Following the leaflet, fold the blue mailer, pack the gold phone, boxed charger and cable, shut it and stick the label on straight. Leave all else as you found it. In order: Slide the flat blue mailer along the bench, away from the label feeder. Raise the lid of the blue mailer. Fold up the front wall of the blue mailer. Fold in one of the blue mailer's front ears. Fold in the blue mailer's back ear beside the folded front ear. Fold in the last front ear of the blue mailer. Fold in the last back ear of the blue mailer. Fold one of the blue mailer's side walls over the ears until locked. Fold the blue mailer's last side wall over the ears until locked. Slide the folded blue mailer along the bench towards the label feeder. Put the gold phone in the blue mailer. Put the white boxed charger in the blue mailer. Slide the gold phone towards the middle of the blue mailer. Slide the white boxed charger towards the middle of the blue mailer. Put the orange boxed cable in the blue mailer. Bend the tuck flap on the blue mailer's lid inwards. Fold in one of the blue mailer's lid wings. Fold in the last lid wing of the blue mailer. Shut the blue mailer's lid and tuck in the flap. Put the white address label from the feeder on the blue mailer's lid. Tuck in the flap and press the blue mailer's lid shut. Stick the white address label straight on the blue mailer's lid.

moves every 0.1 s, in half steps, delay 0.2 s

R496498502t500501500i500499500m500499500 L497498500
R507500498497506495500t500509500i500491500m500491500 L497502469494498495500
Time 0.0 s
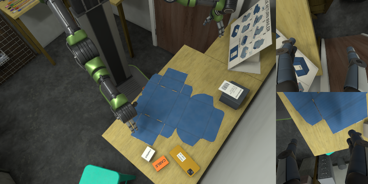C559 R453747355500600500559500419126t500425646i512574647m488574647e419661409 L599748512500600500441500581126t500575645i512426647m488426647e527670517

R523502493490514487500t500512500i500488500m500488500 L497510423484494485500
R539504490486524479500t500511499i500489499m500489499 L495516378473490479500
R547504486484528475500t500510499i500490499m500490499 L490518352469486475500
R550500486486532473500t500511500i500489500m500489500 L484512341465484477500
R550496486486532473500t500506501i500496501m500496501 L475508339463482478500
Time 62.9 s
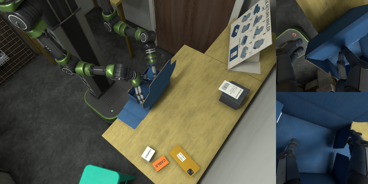C559 R481761401546574451468462413126t500425645i512574646m488574647e368720439 L492758440496598483521484404099t500559645i512443647m488443647e429721525

Lt500497500
hold
L500502500502500499500t500496500i500503500m500504500
L503502497504504489500t500495500i500504500m500505500
Rt500495498i500493502 L505500493509506479500t500495500i500504500m500505500
L506500492511508472500t500495500i500504500m500505500
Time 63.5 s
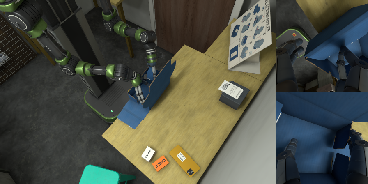C559 R481761401546574451468462413126t500425645i512575647m488574647e368720439 L492758440497598483521484404095t500557645i512444647m488445647e429721525

Ri500492502 L506500492512508468500t500495500i500504500m500505500
L506502492511510467500t500494500i500505500m500501500
L508502491513512466500t500494500i500505500
L512502487511512467500t500494500i500505500
Ri500494502 L520502483510514465500t500494500i500505500
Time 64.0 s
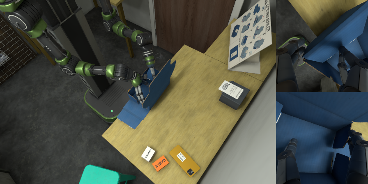C559 R481761401546574451468462413126t500425645i512573647m488574647e368720439 L493758438515598489513487402085t500551645i512451647m488449646e428721526

Rt500495498 L527504479510520465500t500494500i500505500
L533506477507526465500t500494501i500505500
Ri500495503 L536508474506532464500t500494501i500505500
L539510475503538463500t500495500i500505500
L542510475501546465500t500501500i500505500
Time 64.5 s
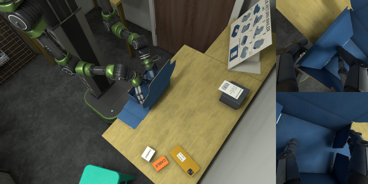C559 R481761401546574451468462413126t500425646i512573646m488574647e368720439 L498758435536593492497492400073t500544645i512458647m488449646e428721526

L543510476499556464500t500501500i500505500
L546510474496570464500i500505500
Ri500493502 L546512474496580464500i500505500
L538516480501564465500i500505500
L525522489510540468500i500505500
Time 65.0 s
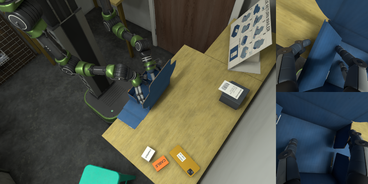C559 R481761401546574451468462413126t500425646i512575647m488574647e368720439 L506760430551582475461497408069t500543645i512465647m488449646e429721525

L510524497518518474500i500505500
L504522499524506482500i500505500
L503516500526502488500i500506500
L503512500525500492500i500505500
L503508500523498493500i500505500
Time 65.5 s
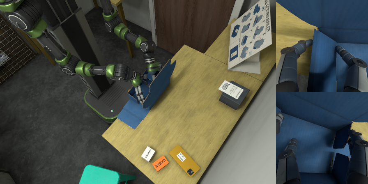C559 R481761401546574451468462413126t500425646i512574647m488574647e368720439 L510764427559575469441513420066t500544645i512472647m488449646e431721523

L501508502520498493500i500505500
L503508503518498493500i500505500
L503508503i500506500
L504510505510500497500t500486499i500509497m500510500
L505514506t500472495i500518493m500521499
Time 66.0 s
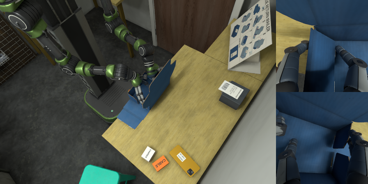C559 R481761401546574451468462413126t500425646i512574647m488574647e369720439 L510765428563575480443527423063t500544645i512478647m488449646e433721520

L505514506504500499500t500463490i500526488m500528497
L504510505t500475492i500525488
L500504503498500501500t500477492i500535485m500522495
Li500536485m500515496
L498502501497500503500t500483494i500536485m500511497
